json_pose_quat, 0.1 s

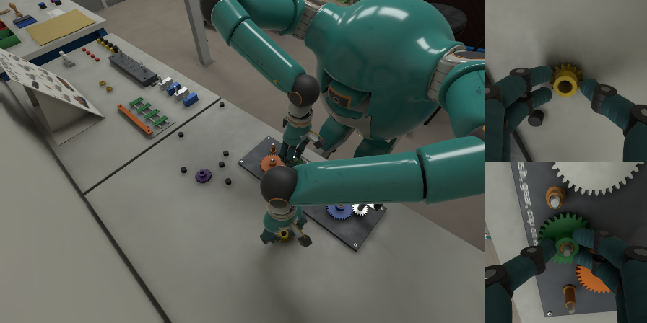R 386 26 40, 5 0 -100, 99 10 5, 14, tips 0 -17 145, 12 14 146, -12 14 146. L 567 167 26, -6 1 -100, 99 -15 -6, 26, tips 0 22 146, 12 -21 147, -12 -21 147. Base. Camera 747 326 639, -32 -52 -79, -77 62 -10
{"right": {"position": [0.386, 0.026, 0.040], "rotation": [0.016, 0.671, 0.741, 0.017], "gripper": 0.014, "thumb": [0.000, -0.017, 0.145], "index": [0.012, 0.014, 0.146], "middle": [-0.012, 0.014, 0.146]}, "left": {"position": [0.567, 0.167, 0.026], "rotation": [0.023, -0.760, -0.650, 0.018], "gripper": 0.026, "thumb": [0.000, 0.022, 0.146], "index": [0.012, -0.021, 0.147], "middle": [-0.012, -0.021, 0.147]}, "base": [0.000, 0.000, 0.000]}

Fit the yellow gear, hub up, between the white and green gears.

{"right": {"rotation": [0.016, 0.672, 0.741, 0.018], "gripper": 0.000, "thumb": [0.000, -0.012, 0.144], "index": [0.012, 0.010, 0.145], "middle": [-0.012, 0.010, 0.145]}, "left": {"position": [0.567, 0.167, 0.027], "gripper": 0.027, "index": [0.012, -0.022, 0.147], "middle": [-0.012, -0.020, 0.147]}}
